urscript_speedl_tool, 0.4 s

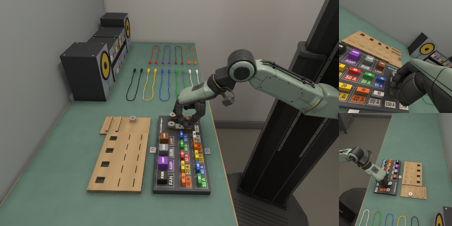R 76 469 519, 0 100 -1, -94 0 33, 1, tips 10 49 145, 30 64 147, 7 74 149, -13 52 68. Base. Camera 525, 1 63 77, 100 -2 0

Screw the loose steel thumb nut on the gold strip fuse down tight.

speedl(in_tool([0.001, 0.001, -0.001, 0.00, 0.00, 0.83]), a=5)
rq_move(255)
set_thumb([0.000, 0.000, 0.000])
set_index([0.000, 0.000, 0.000])
set_middle([0.000, 0.000, 0.000])
set_ring([0.000, 0.000, 0.000])
set_base([0.000, 0.000, 0.000])
